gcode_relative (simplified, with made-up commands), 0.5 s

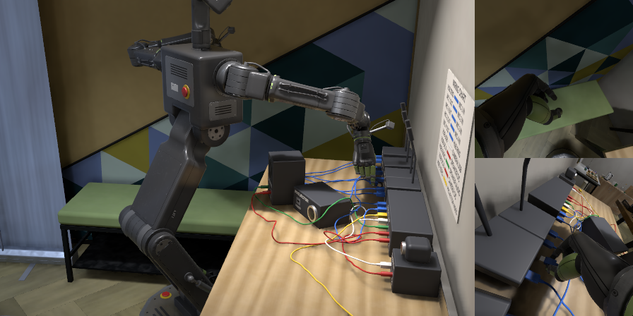R 464 -404 49, 14 -16 -98, -70 -71 2, 4, tips 16 32 124, 16 57 125, 6 45 62, -10 44 55, -22 42 50. L 414 390 292, 29 -47 -83, -60 -77 22, 10, tips 15 -29 124, 15 -64 125, 6 -44 74, -10 -41 66, -21 -39 60. Base. Camera -899 -1624 794, 51 78 -35, 84 -55 0

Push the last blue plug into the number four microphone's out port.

T1 G91 G1 X-0.3 Y-0.2 Z-2.6 A-2.8 B-8.0 C-4.8 S0.0
T2 G91 G1 X0.0 Y0.0 Z0.0 A0.0 B0.0 C0.0 S9.6
